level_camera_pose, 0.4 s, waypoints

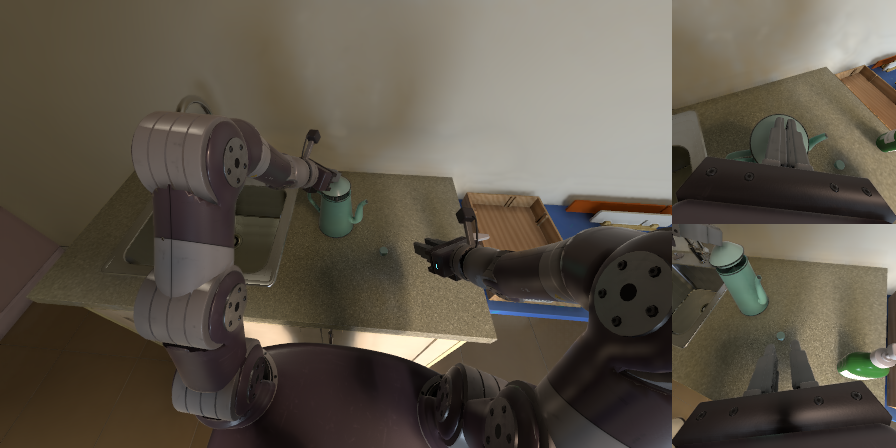R 210 521 345, -28 67 69, 93 0 38, 21. L -4 492 563, 52 59 62, 76 1 -65, 3. Base. Camera 710, 0 78 62, 100 0 0
R552630336472567569593500538021 L499623391552559562576501435003 B500500500

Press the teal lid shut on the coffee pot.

L500628391552559562576500435000
